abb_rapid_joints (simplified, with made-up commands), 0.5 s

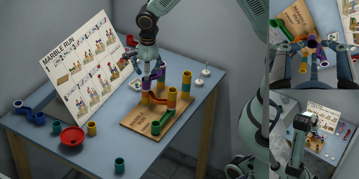R joints -17 24 112 -4 36 73, 423 138 160, 2 1 -100, 60 -80 1, 42, tips 0 -29 145, 25 15 146, -25 15 145. Torso joints 272. Base. Camera -347 1207 1202, 47 -60 -65, -80 -61 -1
MoveAbsJ [-17.4,24.0,111.6,-4.0,35.9,73.5], v10, fine, tool0;
g_MoveTo 42.5;
Set_thumb [0.0,-29.3,145.5];
Set_index [25.3,15.0,145.8];
Set_middle [-25.0,14.8,145.2];
Set_torso [271.9];
Set_base [0.0,0.0,0.0];

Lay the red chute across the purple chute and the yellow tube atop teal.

MoveAbsJ [-6.0,26.6,102.4,-1.8,42.7,42.8], v300, fine, tool0;
g_MoveTo 48.3;
Set_thumb [0.0,-32.3,146.5];
Set_index [28.0,16.3,146.3];
Set_middle [-27.7,16.2,145.7];
